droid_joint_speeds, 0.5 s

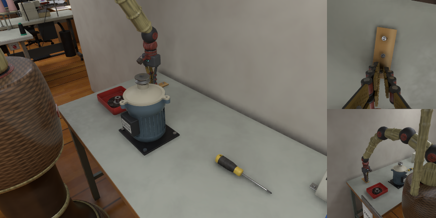R joints -22 67 16 62 0 36 -3, 690 268 29, -1 0 -100, 41 -91 0, 8. Torso joints 377. Base. Camera 278 -806 623, 33 76 -55, 90 -43 -5

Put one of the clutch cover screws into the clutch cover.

[0.00, -0.10, 0.02, 0.08, -0.03, 0.00, -0.03, 0.96, 0.000, 0.000, 0.000, 0.000]
